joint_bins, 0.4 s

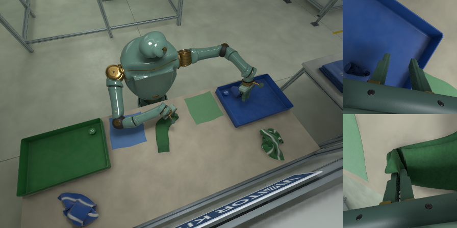R joints 76 16 -77 112 104 -91 96, 369 75 48, -17 45 -87, 30 -82 -48, 4. L joints 135 94 -110 99 108 -95 53, 478 585 174, 40 13 -91, 33 -94 1, 36. Torso joints 231. Base. Camera 857 -163 1094, -42 19 -89, 34 94 4

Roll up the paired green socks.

102 150 146 130 130 150 85 0 128 128 128 128 128 128 128 84 128 128 128 128
